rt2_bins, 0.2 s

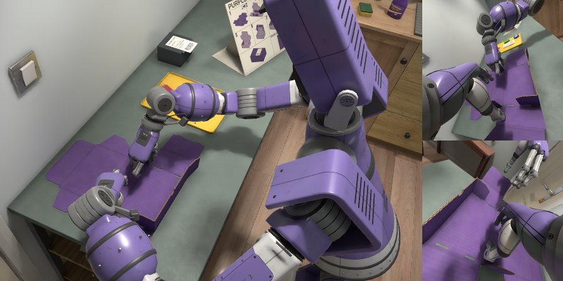R 504 -6 61, 5 -3 -100, 15 99 -3, 26, tips 16 20 107, 16 78 110, 7 44 74, -10 40 66. L 488 173 146, 4 -14 -99, -34 93 -15, 86, tips 15 2 125, 23 -98 126, 6 -99 125, -10 -40 66. Base. Camera 154 612 994, 16 -64 -75, -94 -33 8

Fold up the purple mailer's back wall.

0 149 109 136 127 104 134 204 128 127 127 128 126 127 128 128 128 128 128 128 129 90 124 140 132 143 42 128 126 128 128 128 128 128 128 128 128 128 128 128 128 128
